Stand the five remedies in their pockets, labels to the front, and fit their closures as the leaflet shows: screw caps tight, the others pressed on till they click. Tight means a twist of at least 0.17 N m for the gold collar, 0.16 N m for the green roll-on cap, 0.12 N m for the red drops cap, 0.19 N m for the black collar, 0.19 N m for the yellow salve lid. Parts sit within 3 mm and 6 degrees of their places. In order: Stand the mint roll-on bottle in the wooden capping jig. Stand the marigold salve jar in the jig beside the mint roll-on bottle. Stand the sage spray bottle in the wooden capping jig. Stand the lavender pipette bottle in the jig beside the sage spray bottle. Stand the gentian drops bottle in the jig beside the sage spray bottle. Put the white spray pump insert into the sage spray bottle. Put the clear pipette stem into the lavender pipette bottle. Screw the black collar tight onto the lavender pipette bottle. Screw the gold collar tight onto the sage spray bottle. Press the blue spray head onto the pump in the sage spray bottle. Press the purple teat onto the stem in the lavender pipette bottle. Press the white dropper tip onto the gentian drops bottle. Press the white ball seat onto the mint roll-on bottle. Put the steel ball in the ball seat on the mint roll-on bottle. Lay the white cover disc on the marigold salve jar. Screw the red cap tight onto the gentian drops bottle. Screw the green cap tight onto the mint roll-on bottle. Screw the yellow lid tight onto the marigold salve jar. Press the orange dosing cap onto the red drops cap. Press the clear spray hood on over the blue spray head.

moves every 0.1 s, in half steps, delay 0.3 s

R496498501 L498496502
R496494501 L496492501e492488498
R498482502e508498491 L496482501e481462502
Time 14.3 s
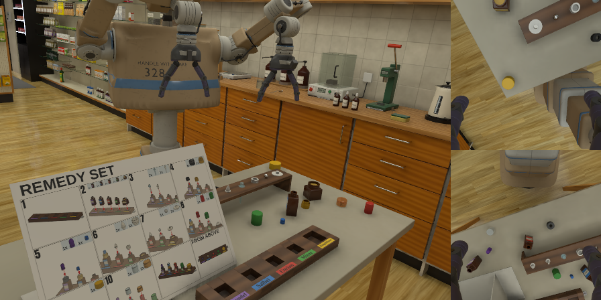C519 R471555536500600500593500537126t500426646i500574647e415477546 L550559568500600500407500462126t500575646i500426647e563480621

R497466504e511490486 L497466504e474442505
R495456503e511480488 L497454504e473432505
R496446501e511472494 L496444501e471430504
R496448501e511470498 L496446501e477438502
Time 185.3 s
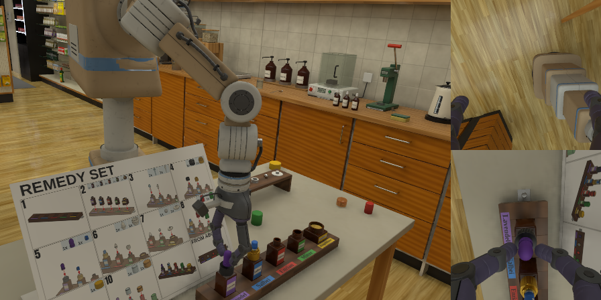C519 R508607404500600500439500579025t500479646i500520646e468501418 L452532660500600500547500412126t500575646i500426647e398445660

R537478571
R547490591500498500500
R555494603
R556496609502498500500
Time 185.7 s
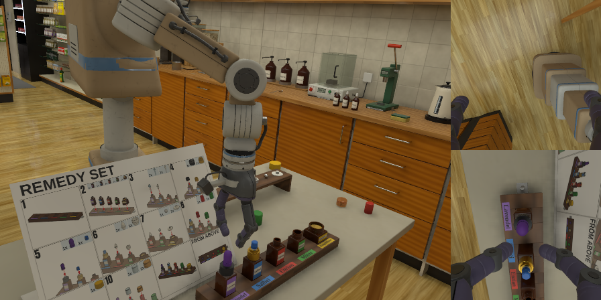C519 R513598414500600500439500579029t500477646i500523646e468500418 L452532660500600500548500412126t500575646i500426647e398445661

R549498612502496500500
R532496613
R515496619500498500500
R492496621500498500500
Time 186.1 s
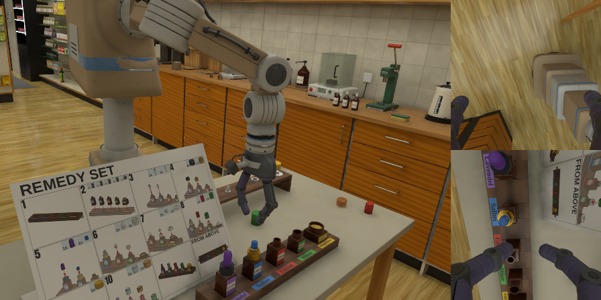C519 R524598434500600500437500578029t500477646i500523646e482501422 L452532660500600500548500412126t500575646i500426647e398445661

R470496620502496498500
R456498616
R452500615502498500500
R453506611500498502500e573508564
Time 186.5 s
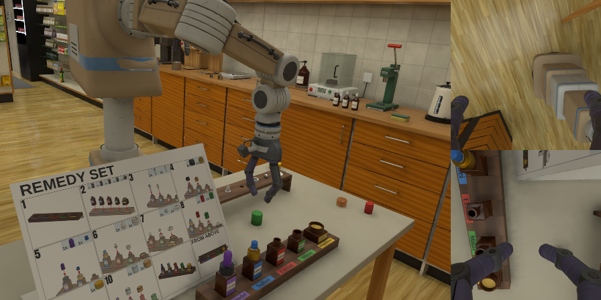C519 R526598460500600499436501577029t500477646i500523646e493502429 L452532660500600500548500412126t500575646i500426647e397445661

R452516609500498502500
R456528599502498500500
R462538578502498500500
R472544556
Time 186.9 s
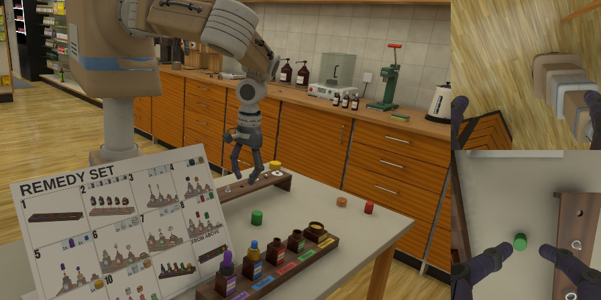C519 R517599485501600499434501575029t500477646i500523646e508504443 L452532660500600500548500412126t500575646i500426647e397445660

R482544537
R490536518
R495524505500498500500
R498512500
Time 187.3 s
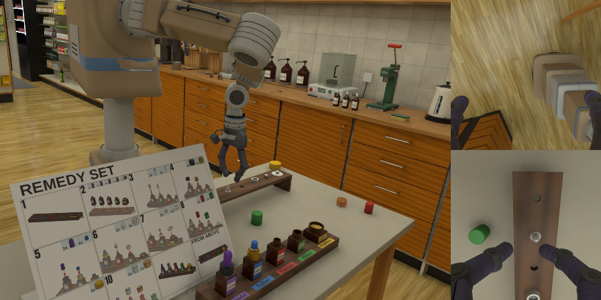C519 R510608500500600499433501575029t500477646i500523646e516511456 L452532661500600500548500412126t500575646i500426647e397445660

R498502500
hold
hold
R498508500t500504500i500495500
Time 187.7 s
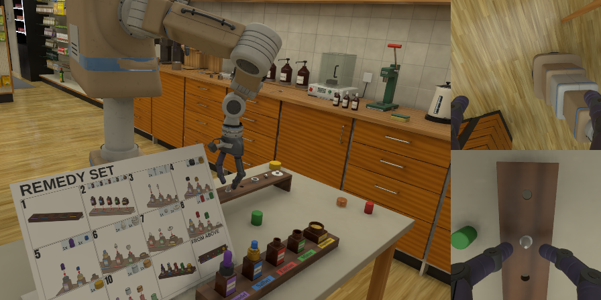C519 R509613502500600499433501574029t500477646i500523646e517514458 L452532660500600500548500412126t500575646i500426647e397445660

R498518500502500498500t500505500
R498516500t500505500
R498508500t500505500i500495500
R496502499500500500500t500505500i500495500
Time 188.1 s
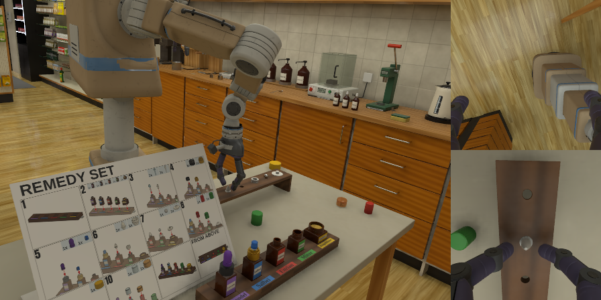C519 R509616502500600500433501574023t500480646i500520646e516515458 L452532660500600500548500412126t500575646i500426647e397445660

Rt500505500
Rt500505500i500495500
Rt500505500i500495500
R498496500t500501499i500499499
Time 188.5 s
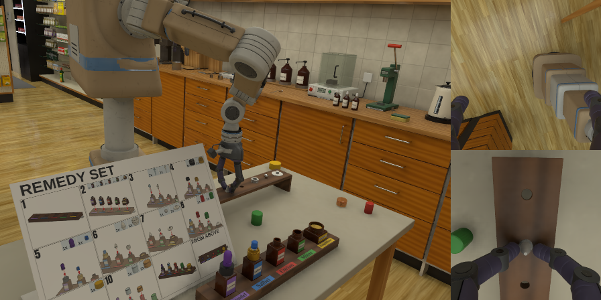C519 R509617502500600500433500574011t500486646i500514646e516516458 L452532660500600500548500412126t500575646i500426647e397445660

R498494500t500505498i500493497
R498482500t500509496i500487494
R499468496t500511495i500484493
R506454481
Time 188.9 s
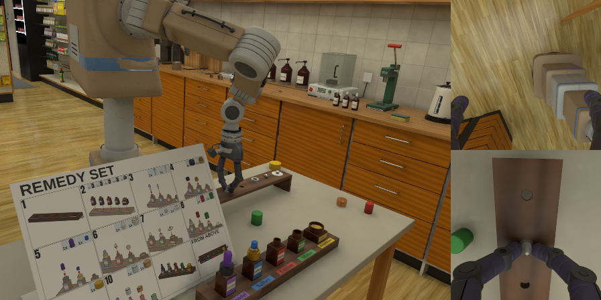C519 R509617502500600500433500574009t500488646i500513646e516515458 L452532660500600500548500412126t500575646i500426647e397445660

R515446458500502500500t500507497i500489496
R527450428500504500500t500506498i500491497
R535464405500506500500t500507497i500489496
R543480390500506500500t500506498i500490497
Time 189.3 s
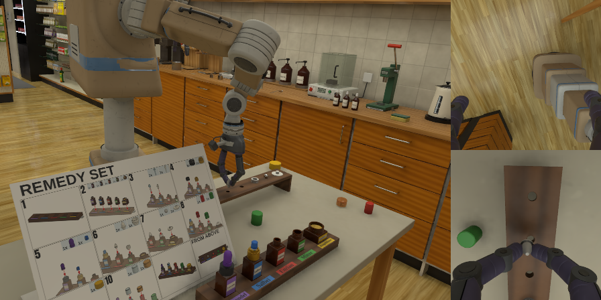C519 R511608497501600500433500574007t500489646i500513646e514510451 L452532661500600500548500412126t500575646i500426647e397445660

R543492388500506500500t500504498i500493497
R543496386498506500500t500505498i500492497
R543498388498506500500t500506497i500490496
R543498388498506500500t500506498i500492497
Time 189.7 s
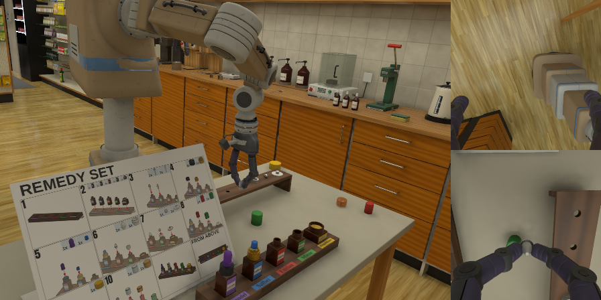C519 R520603475500600501437500577007t500489646i500513646e499504434 L452532660500600500548500412126t500575646i500426647e397445660

R541496390498506500500
R539496398498506498500i500491496
R534500411498506498500t500508497i500489496
R527506428498506500500t500509496i500487495
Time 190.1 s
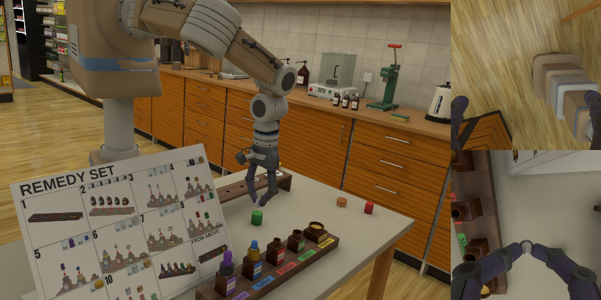C519 R530603450500600500440499580007t500489646i500513646e492502428 L452532660500600500548500412126t500575646i500426647e397445660

R519512447498504500500t500510496i500486494
R510516469t500511495i500484493
R503514486498502498500t500509496i500487494
R499508496t500507497i500488495
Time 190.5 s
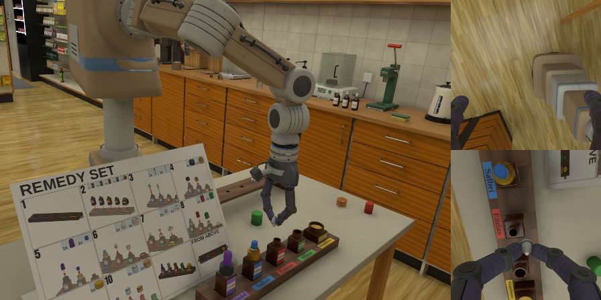C519 R537605434500600501443499582007t500489646i500512646e493503428 L452532660500600500547500412126t500575646i500426647e397445660

Rt500504498i500493497
hold
Ri500493498
R498498502t500506498i500491497
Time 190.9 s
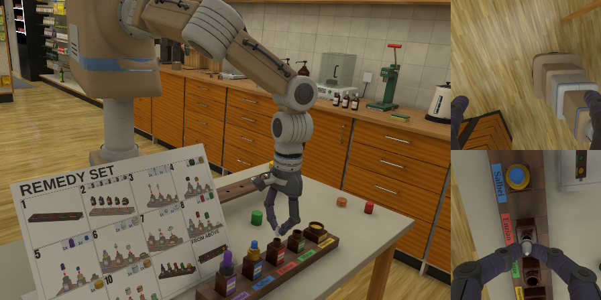C519 R537608432500600500444500583007t500489646i500512646e494504429 L452532660500600500548500412126t500575646i500426647e397445660

R498506502t500510496i500486494
R498516502t500512495i500483492
R498516502i500482492
R498512502
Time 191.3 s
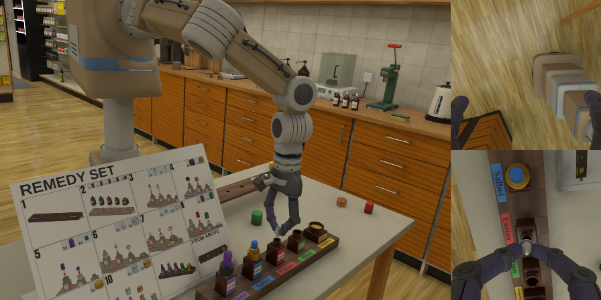C519 R537609432500600500444500583007t500489646i500512646e494504429 L452532660500600500548500412126t500575646i500426647e397445660

R498510502498500500500
R496512501
R496516499500500500500t500513494i500481492
R496520499t500516493i500478490
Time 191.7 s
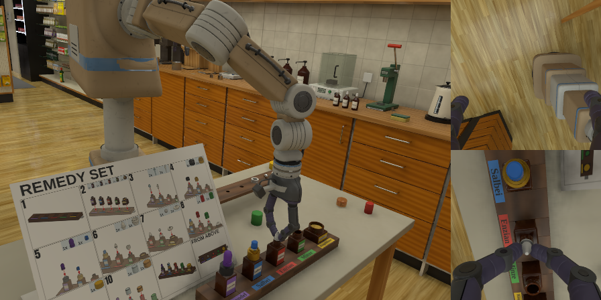C519 R537612432500600500444501583006t500489646i500512646e496505431 L452532660500600500548500412126t500575646i500426647e397445660

R496520499t500519491i500475488
R496522497t500521489i500472485
Rt500523487i500469482
Rt500525486i500466480
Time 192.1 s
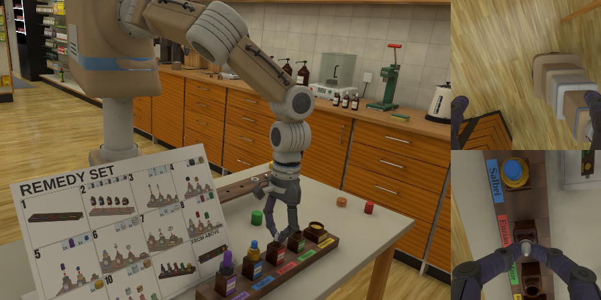C519 R537613432501600500444501583005t500489645i500511645e496506431 L451533661500600500548500412126t500575646i500426647e398445660

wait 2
R496508499
R496496499
R496488497
R496484497
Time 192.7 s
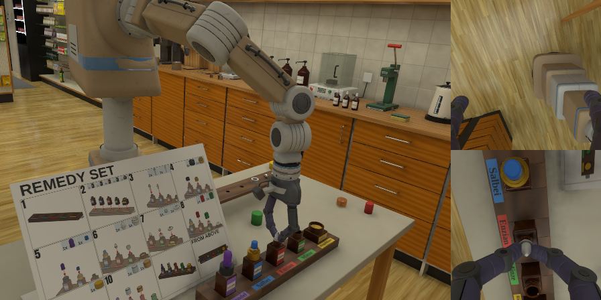C519 R537613432500600500444500583005t500490645i500511645e496506431 L452533661500600500548500412126t500575646i500426647e398445660

R496482499t500519491i500472485
R495486503t500513494i500480491
Rt500511496i500483493
Rt500511495
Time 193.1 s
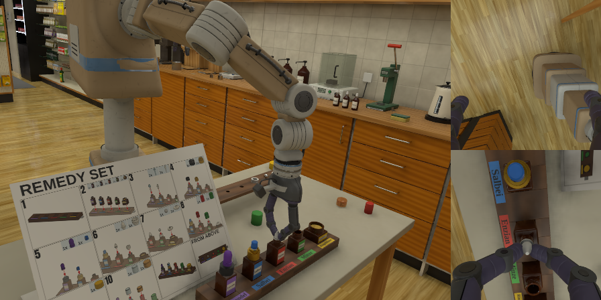C519 R537611432500600500444500583005t500490645i500511645e495505430 L452532660500600500548500412126t500575646i500426647e397445660

R498496500
R498496500
hold
hold
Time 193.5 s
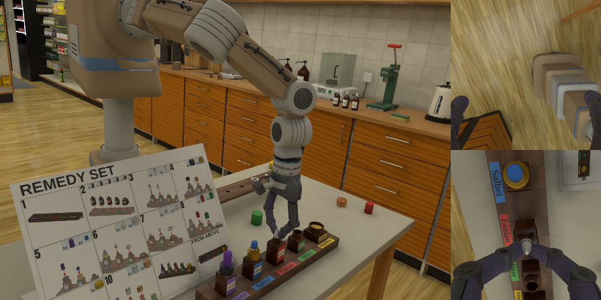C519 R537610432500600500444500583006t500489646i500512646e495505430 L452532660500600500548500412126t500575646i500426647e397445660

R498502502
R498508502
R496506501
R496502501t500509496i500487494
Rt500503499i500495499
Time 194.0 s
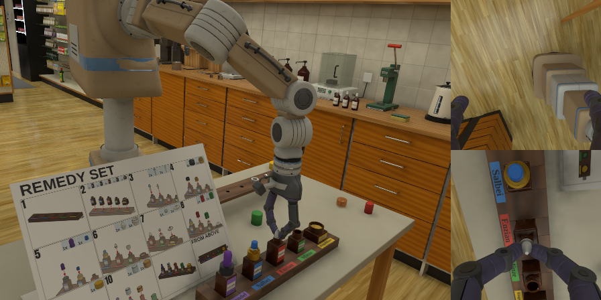C519 R537611432500600500444500583006t500489646i500512646e495505430 L452532660500600500548500412126t500575646i500426647e397445660

Rt500499500i500501500
R498492502t500497500i500503500
R498488502t500495500i500505500
R498476500t500492500i500507500
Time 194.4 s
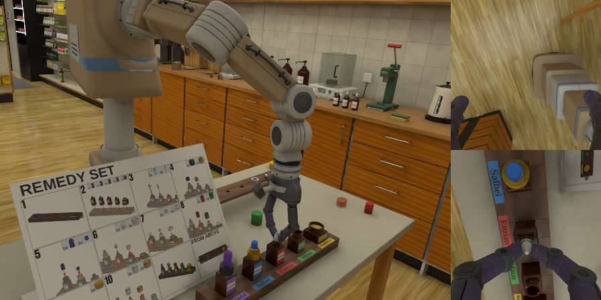C519 R537612432500600500444500583008t500488646i500513646e495505431 L452532660500600500548500412126t500575646i500426647e397445660

R497466504
R496460522t500488500i500511500
R493460545500498500500
R492472578500496500500
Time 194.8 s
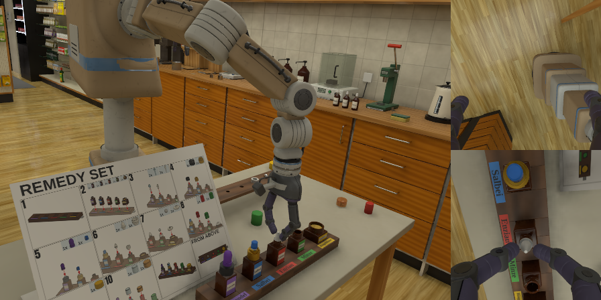C519 R537609432500600500444500583020t500482646i500518646e494504429 L452532660500600500548500412126t500575646i500426647e397445660

R491488604500494502500
R490496622500492502500
R490496629502490500500
R488496630502490500500
